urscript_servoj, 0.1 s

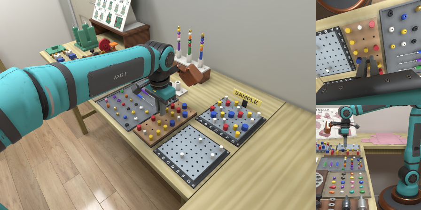R joints -19 -7 110 0 76 14, 554 168 59, 0 0 -100, -8 100 0, 10. Camera 232 -296 565, 42 64 -65, 80 -59 -6
servoj([-0.3273, -0.1203, 1.9280, 0.0025, 1.3278, 0.2439])
rq_move(233)

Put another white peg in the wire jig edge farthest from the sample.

servoj([-0.2286, -0.1949, 1.9921, -0.0006, 1.3400, 0.1463])
rq_move(255)
